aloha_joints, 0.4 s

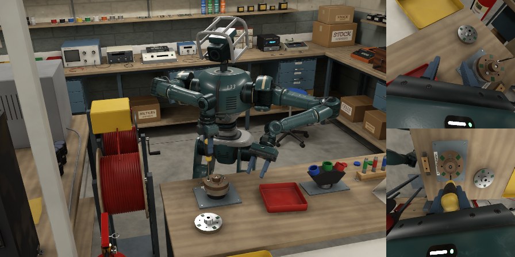R joints 109 1 -99 68 -69 89 114, 489 50 247, 0 0 -100, 75 66 0, 29. L joints 88 74 -98 127 -129 48 48, 487 250 159, 67 -23 -71, -32 -95 0, 50. Torso joints 459. Base. Camera 1789 441 962, -86 -30 -42, -32 95 -3
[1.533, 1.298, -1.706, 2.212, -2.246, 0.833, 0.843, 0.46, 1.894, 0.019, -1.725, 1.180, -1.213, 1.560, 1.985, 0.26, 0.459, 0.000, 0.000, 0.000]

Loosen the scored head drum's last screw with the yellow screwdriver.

[1.533, 1.298, -1.706, 2.210, -2.245, 0.832, 0.843, 0.46, 1.847, 0.031, -1.660, 1.190, -1.282, 1.601, 1.167, 0.00, 0.459, 0.000, 0.000, 0.000]
